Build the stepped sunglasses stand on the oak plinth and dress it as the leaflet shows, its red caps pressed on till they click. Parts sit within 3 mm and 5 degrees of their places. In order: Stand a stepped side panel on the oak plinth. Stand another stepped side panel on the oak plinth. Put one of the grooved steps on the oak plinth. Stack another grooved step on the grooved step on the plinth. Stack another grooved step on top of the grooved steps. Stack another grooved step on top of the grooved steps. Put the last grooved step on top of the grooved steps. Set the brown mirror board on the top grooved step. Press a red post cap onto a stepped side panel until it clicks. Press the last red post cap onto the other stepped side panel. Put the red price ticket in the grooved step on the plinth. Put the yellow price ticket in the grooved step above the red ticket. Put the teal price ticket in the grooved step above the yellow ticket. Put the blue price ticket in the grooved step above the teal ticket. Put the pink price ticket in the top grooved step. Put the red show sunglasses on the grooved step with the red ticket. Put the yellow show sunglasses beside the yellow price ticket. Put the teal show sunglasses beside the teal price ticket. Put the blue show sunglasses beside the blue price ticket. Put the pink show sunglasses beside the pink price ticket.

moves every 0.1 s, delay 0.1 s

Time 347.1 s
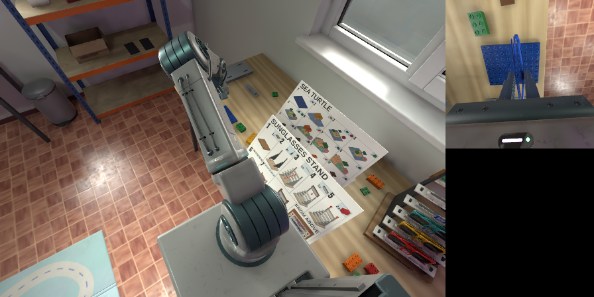C557 R492690430500600500415500447016e479576362 E471557

hold
E496500
E479500
E450500
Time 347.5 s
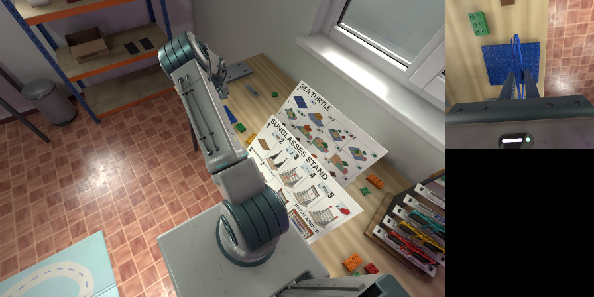C557 R490690430500600500415500447016e478576362 E470557

E417500
E386500
E364500
E352500
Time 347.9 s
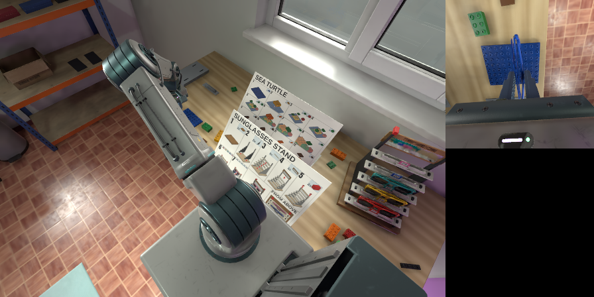C557 R408690406500600500446500416016e425576340 E445557

E351500
E362500
E383500
E413500
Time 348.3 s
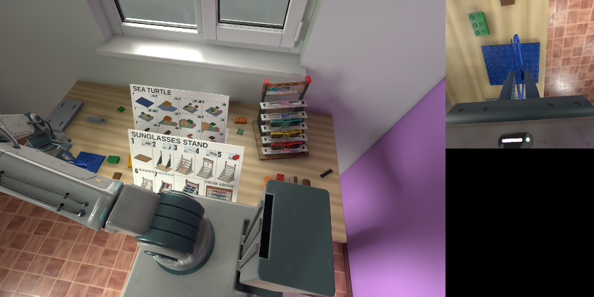C557 R332690333500600500498500400016e381576285 E414557

E448500
hold
hold
hold
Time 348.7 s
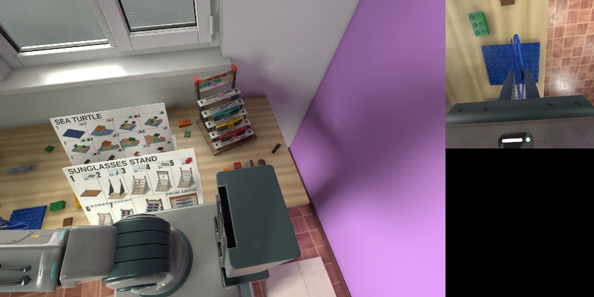C557 R313690290500600500522500402016e372576255 E400557

hold
hold
hold
R512490504
R525479508500499500500
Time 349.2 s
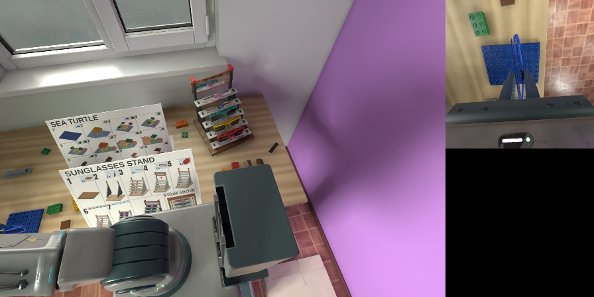C557 R317687291500600500522500402016e374574255 E400557

R535469511500498500500
R539466512500498500500
R541465513500498500500
R542465514500498499500
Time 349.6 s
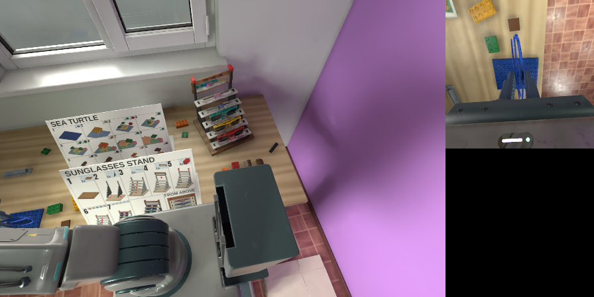C557 R331674295500600500525500403016e383556257 E400557

R543465514500498499500e529464503
R543466515500498499500e530466503
R543467516e532467505
R543468517500498499500e534469507
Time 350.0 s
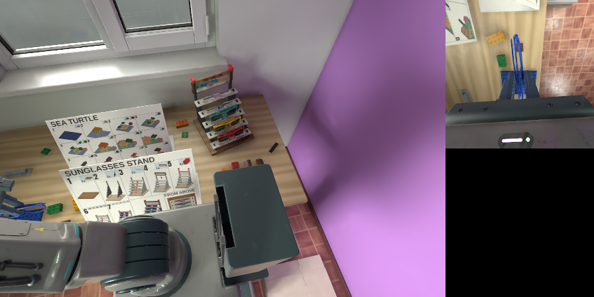C557 R349660302500600500527500404016e396540259 E400557

R544469518e535471508
R545470519500498499500e536473509
R545473521500498500500e536476510
R545475523500498500500e536479510
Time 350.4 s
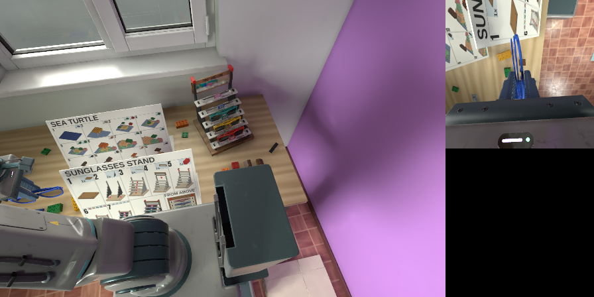C557 R368647310500600500530500405016e412529263 E400557

R546477524500498499500
R546479526500498499500
R546483528
R546485529500498499500
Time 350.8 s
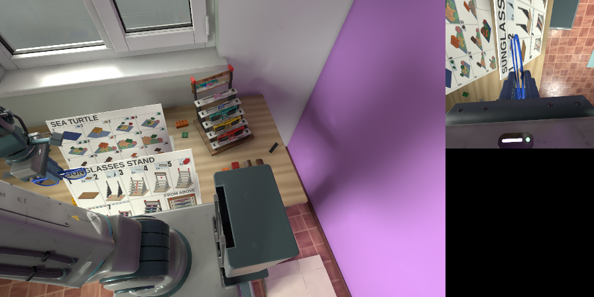C557 R387638321500600500533500405016e428521268 E400557

R546488530
R546491532500498499500
R545493533
R544495534500498500500
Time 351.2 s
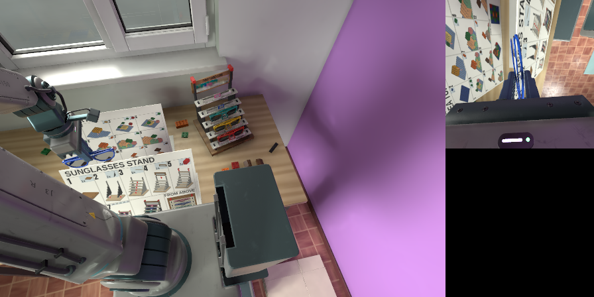C557 R407634335500600500535500406016e436519274 E400557

R544497534
R544500535500498499500e492505517
R543502536e487507521
R542504537500498500500e488509526
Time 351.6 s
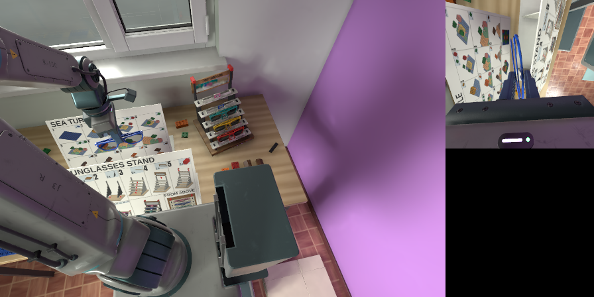C557 R428634352501600499538499408016e435521282 E400557

R542506537500498500500
R541507538501498499500
R540509538501498499500
R540511538
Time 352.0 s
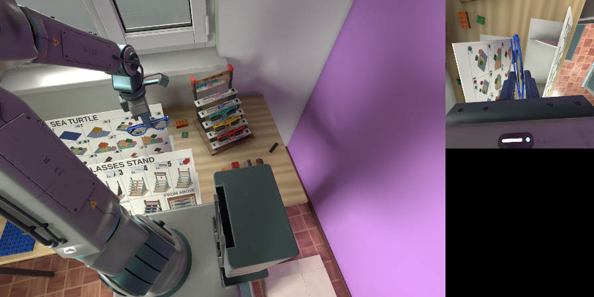C557 R444637366501600499541499409016e431526297 E400557

R539512538500498500500
R538513538
R538515538501498500500e506523543
R538516539501498500500
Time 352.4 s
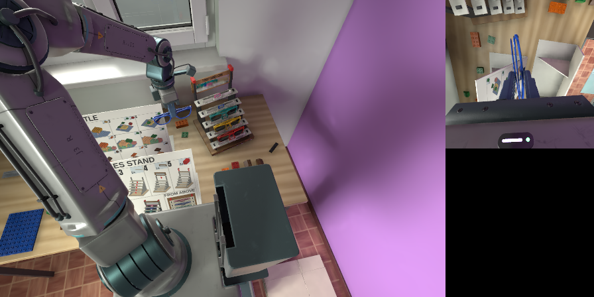C557 R460643383501600499543499410016e433535316 E400557

R536517538
R534516536501499500500
R527514530501498500500
R521511524
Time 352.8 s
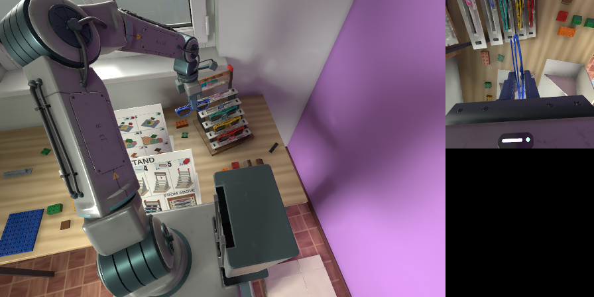C557 R474650398500600499545499411015e439546331 E400557

R516509518
R514508515
R513507514500499500500
R513507515
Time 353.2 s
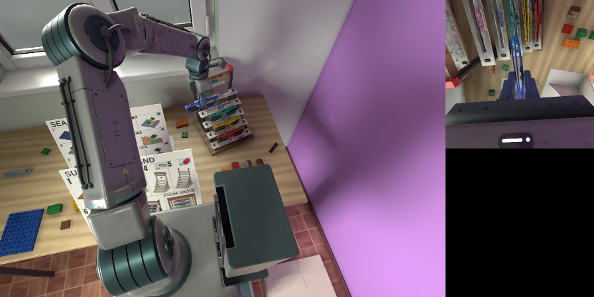C557 R481654406500600499546499411015e444553338 E400557

R513507515
R512507514501499500500e506515512
R512508514e506516512
R513508514e510515511
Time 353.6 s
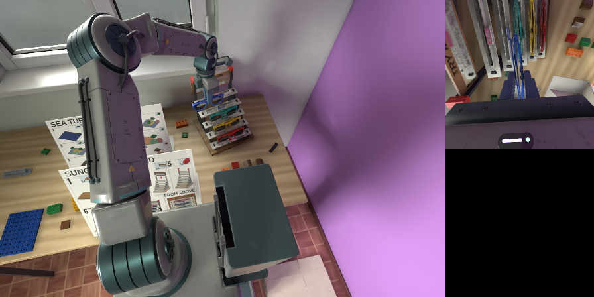C557 R486657412500600499547499412015e448559344 E400557

R513508515
R513508515500499500500
R512508515
R512508514
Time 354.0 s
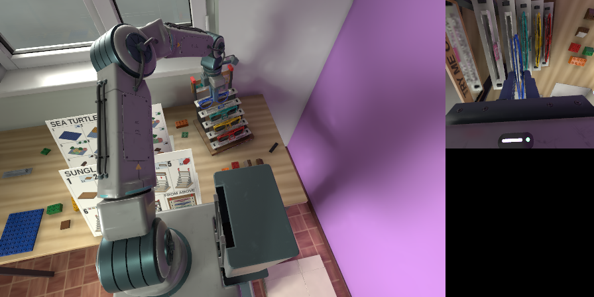C557 R492660418500600499548499412015e453566348 E400557

R512509514
R511510513500499500500
R508513511
R503515508
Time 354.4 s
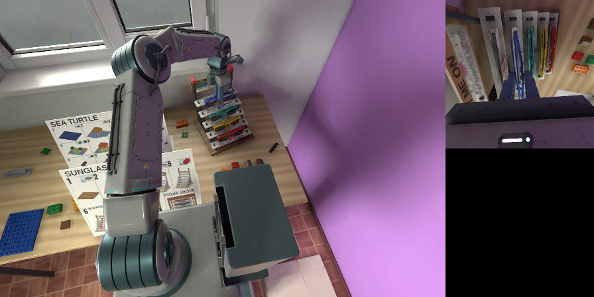C557 R496665424500600499549499413015e458574352 E400557

R500510504
hold
hold
hold
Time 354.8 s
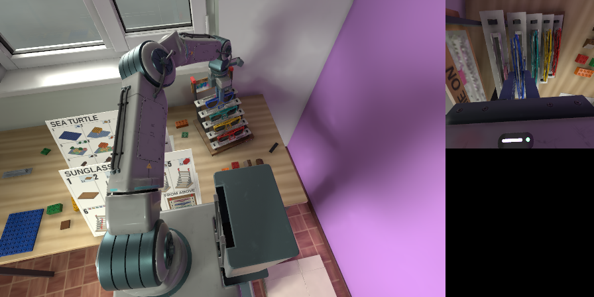C557 R496668425500600499549499413015e459576353 E400557

R500503501501501500500
R500506501
R501507500500501500500
R500507500
